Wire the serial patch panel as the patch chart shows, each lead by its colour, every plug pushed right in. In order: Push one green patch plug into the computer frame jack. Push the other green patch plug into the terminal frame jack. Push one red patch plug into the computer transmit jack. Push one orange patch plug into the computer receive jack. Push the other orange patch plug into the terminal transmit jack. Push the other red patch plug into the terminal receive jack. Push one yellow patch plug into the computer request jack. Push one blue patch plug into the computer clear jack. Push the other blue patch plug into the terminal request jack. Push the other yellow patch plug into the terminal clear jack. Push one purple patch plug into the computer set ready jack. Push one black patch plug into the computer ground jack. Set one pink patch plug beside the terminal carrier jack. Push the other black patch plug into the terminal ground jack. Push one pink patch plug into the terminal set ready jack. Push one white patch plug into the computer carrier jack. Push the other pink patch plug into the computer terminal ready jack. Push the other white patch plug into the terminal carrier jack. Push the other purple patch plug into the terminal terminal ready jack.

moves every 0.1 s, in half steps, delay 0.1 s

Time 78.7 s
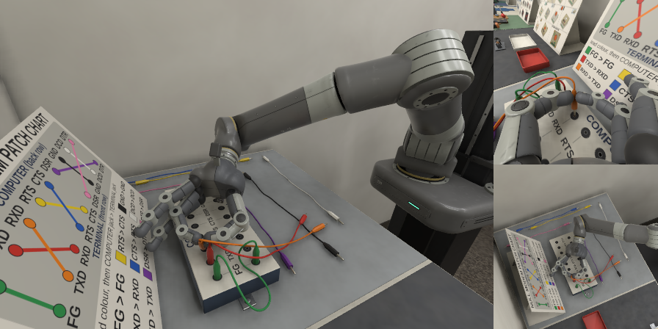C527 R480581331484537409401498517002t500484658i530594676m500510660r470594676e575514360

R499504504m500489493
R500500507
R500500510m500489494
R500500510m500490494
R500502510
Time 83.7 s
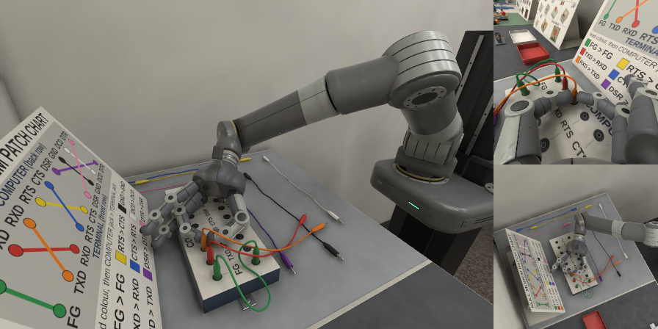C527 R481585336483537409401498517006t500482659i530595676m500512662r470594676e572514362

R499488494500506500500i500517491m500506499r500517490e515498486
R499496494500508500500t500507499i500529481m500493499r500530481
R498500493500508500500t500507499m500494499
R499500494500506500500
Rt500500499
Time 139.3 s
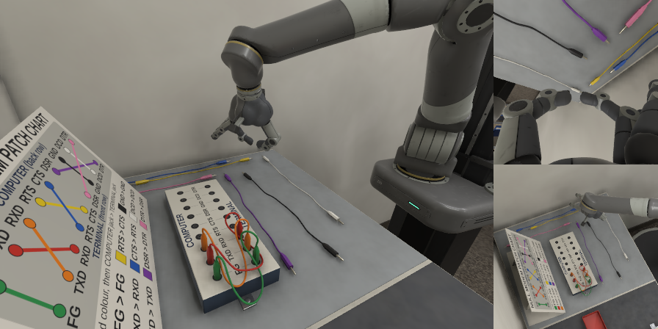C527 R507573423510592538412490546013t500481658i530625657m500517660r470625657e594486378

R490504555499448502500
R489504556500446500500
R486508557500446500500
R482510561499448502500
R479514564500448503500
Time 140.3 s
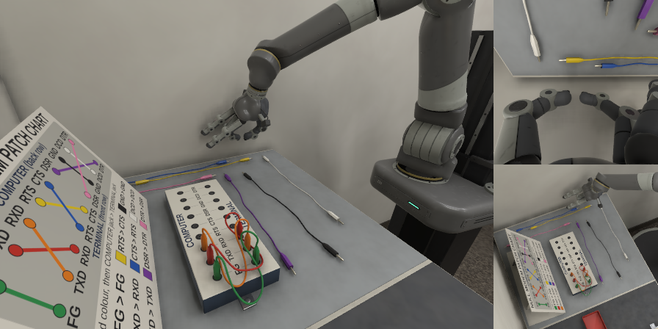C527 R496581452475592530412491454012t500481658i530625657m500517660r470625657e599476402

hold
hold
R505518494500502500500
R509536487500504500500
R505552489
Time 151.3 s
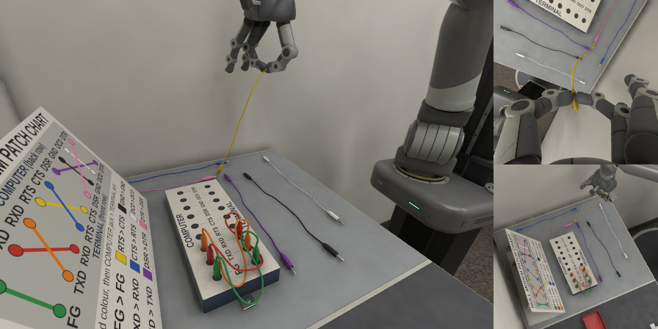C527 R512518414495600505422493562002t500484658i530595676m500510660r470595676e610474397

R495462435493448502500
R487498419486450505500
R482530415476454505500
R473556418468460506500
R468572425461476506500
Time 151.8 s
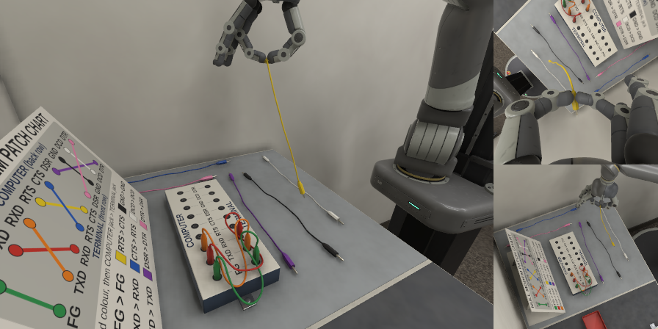C527 R510513396492599492403495524002t500484658i530595676m500510660r470595676e610474398

R464580427456490505500
R460584429453500507500
R457584429450502508500e481508489
R455584433448504507500
R453588431448504507500
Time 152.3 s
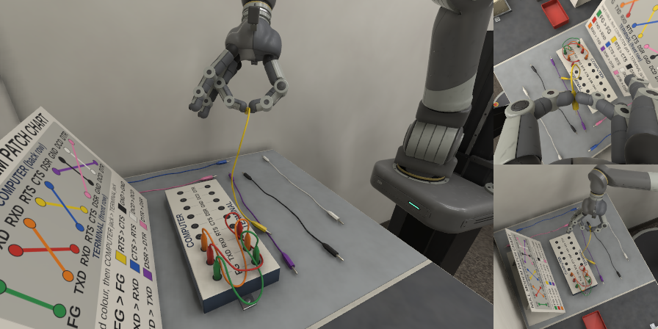C527 R499537372490585448401496513002t500484658i530595676m500510660r470595676e605475396

R454588434450504508500
R453586436451504506500
R451588435454504506500
R452592437456504505500e417558472
R455592440465504504500
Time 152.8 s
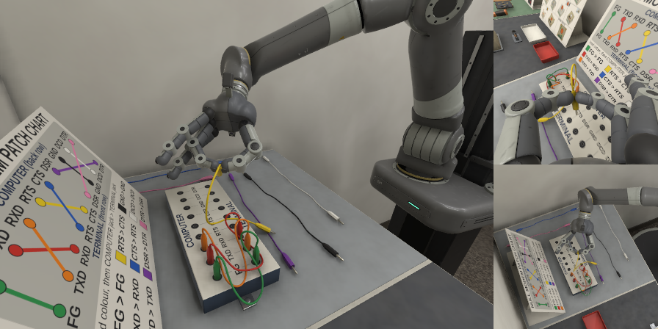C527 R487557354486556418401497515002t500484658i530595676m500510660r470595676e587484391

R460590443473504503500
R472572457484504501500
R483552473
R493526490
R498510499t500511494i500499500m500483489r500499501
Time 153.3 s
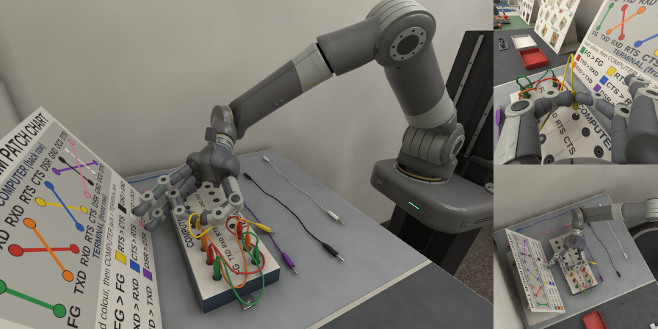C527 R478578339484538409401498516002t500484658i530595676m500510660r470595676e571499385

Rt500507496i500498501m500488493r500498501
Rt500506497m500490495
Rr500499500
hold
Ri500501500r500501500
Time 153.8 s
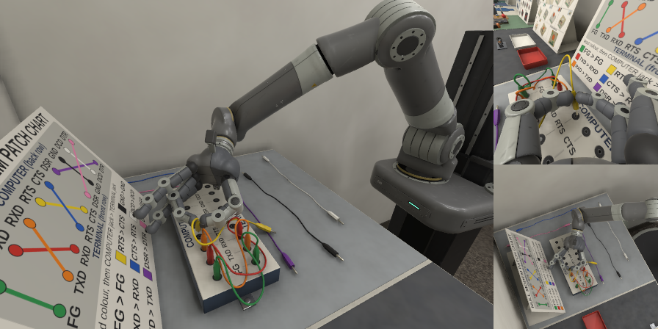C527 R478578339484538409401498517002t500484658i530594677m500510661r470593677e571499385

hold
R501506498503496500500t500505497m500491495
R504512495506492499500t500505498m500492496
R504516495506494499500t500504498
R502514497m500493496
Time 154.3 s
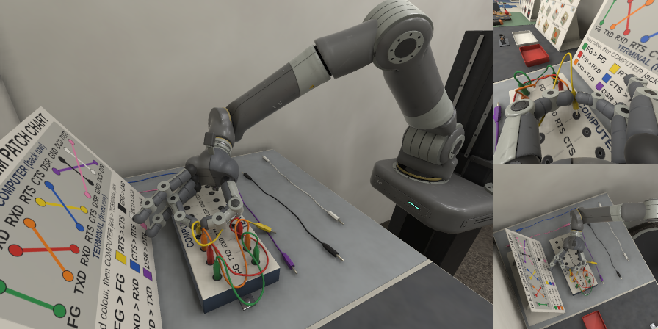C527 R478579339486540409401498514002t500484658i530595677m500510661r470594677e570500384

R500508497t500505498m500492496
R499508502t500505497m500491495
R499506504t500506497
R500502507502498501500m500490494
R499502509t500507496m500489493
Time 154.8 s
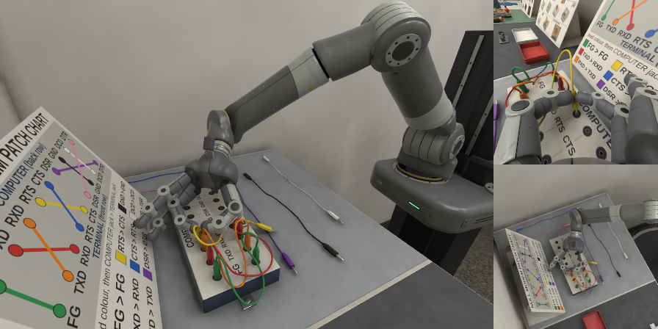C527 R478582339488541410401498513002t500484658i530595677m500510661r470594677e569501384

R499500509502500501500m500488493
R499502509
R497502510
R496502512503500500500
R498504513
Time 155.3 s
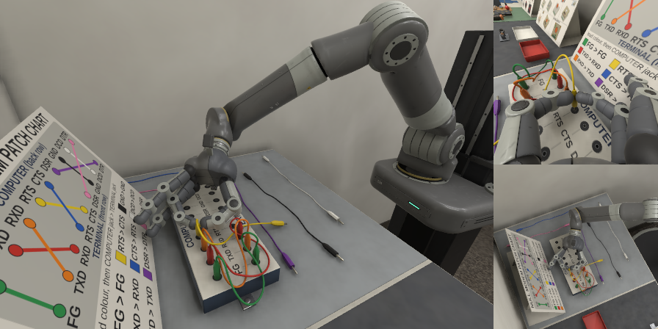C527 R477581341488542410401498512002t500484658i530595677m500510661r470594677e568501385

R498504513
R498504513503500500500e498504496
R499504509
hold
hold
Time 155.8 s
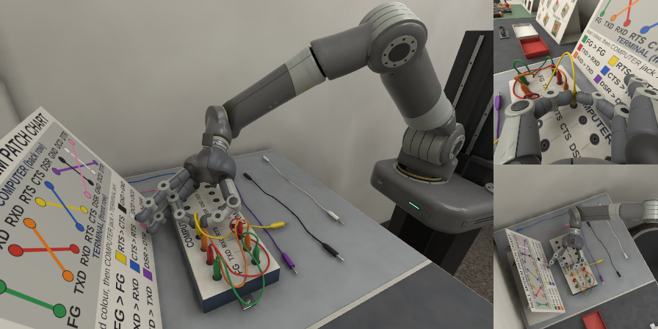C527 R477582343488544411401498512003t500484659i530595677m500510661r470594677e568502385

hold
Rt500510495i500502498m500485491r500503499
Rt500516490i500505497m500475483r500506497
Rt500523483m500466471r500504498
R498504503i500501499m500465471r500501499
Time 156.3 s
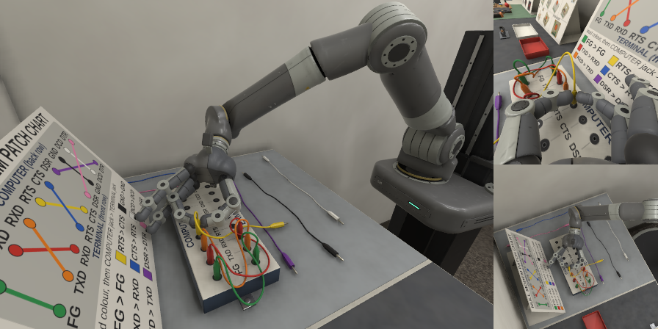C527 R477582343488544411401498512003t500484659i530597675m500510661r470598675e568502385

Rt500524483i500498501m500465470r500498501
R499504504i500497502r500497501
R499508504r500497501
R498512503
R498514503
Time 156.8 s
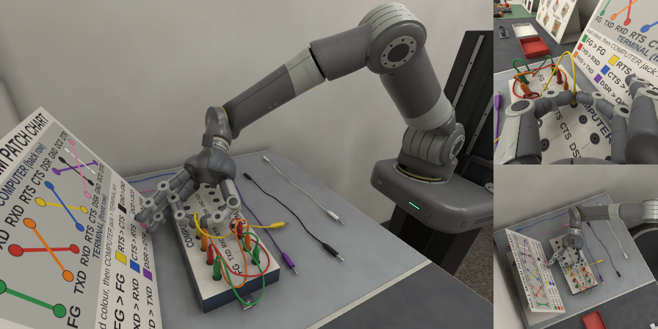C527 R477582343488544411401498512003t500484659i530596676m500510662r470595676e568502385

R499516504
R499522504
R499526504
R499528504
R499526504
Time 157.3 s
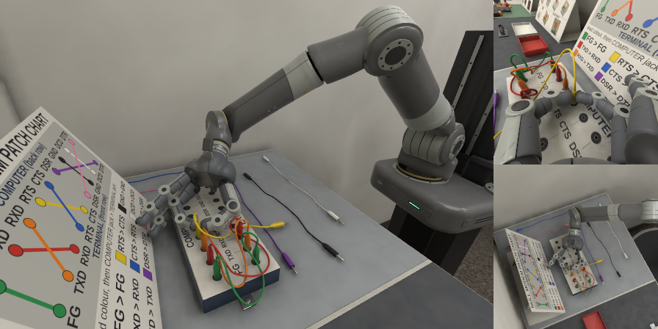C527 R477584344488543411401498512002t500484659i530596676m500510661r470595676e567503385

R498526503
R496528505
R498528503
R500528503
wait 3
R499518502504508498500t500513492i500499500m500479487
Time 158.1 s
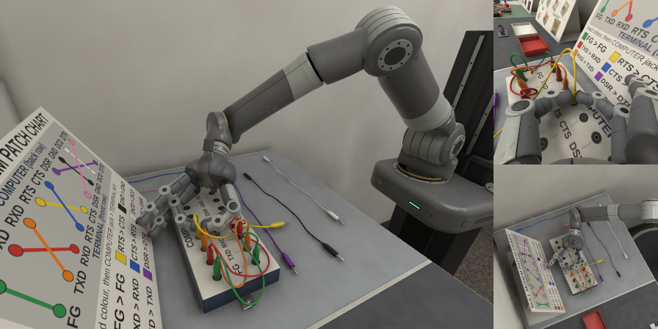C527 R477585344488543410401497512003t500484659i530596676m500510661r470595676e566503385

R498508503504516498500t500501500i500499500m500499500
R498506503t500498500i500501500m500501500
R499506502t500497500i500501500m500503500
Rt500496500m500504500
R500498500t500494499i500508496m500509499r500508496
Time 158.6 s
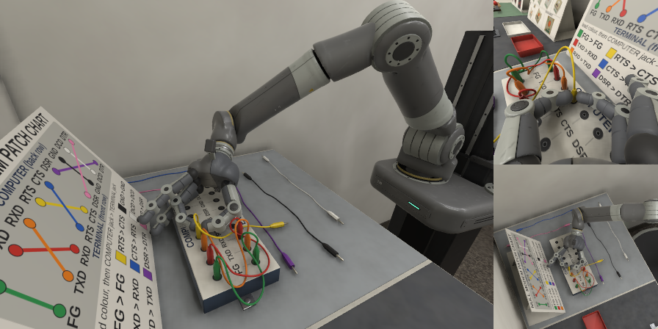C527 R477585344482544412402498519006t500482659i530596676m500511662r470595676e569501384

R500490507t500494499i500516491m500507499r500512494
R500480520t500498499i500521487m500504499r500521488
R500472547t500502499i500519487
R500470572503500500500r500515490
R497476592516494499500i500508493r500511491e498490530
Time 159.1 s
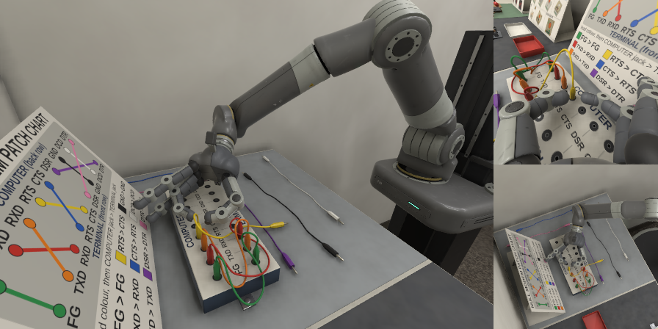C527 R477581349482544412402498519018t500477658i530616665m500519661r470613666e570499387

R496480604528486498500i500505496e493496527
R497486606540482497500r500505496e490500525
R496490604546480499500m500499499e491502519
R497494596549478501500i500502498e492504511
R496496591550478502500e494506505
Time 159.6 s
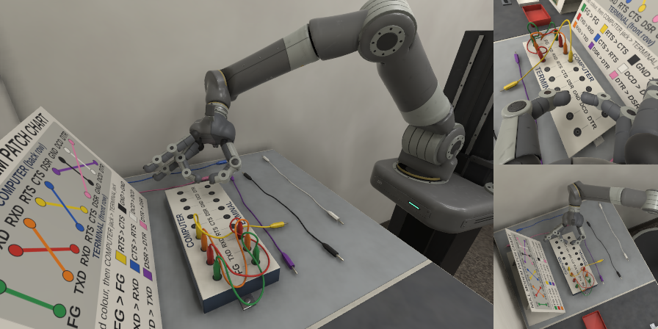C527 R476577377492567427400495506015t500480658i530624658m500518660r470625657e569497394

R496496586551478505500t500501500e498504499
R499498583550480506500e501502491
R498498580549480508500e507498483
R497500582549478511500e513496479
R499500583549478514500t500502499i500498502m500496498r500499501e519492474
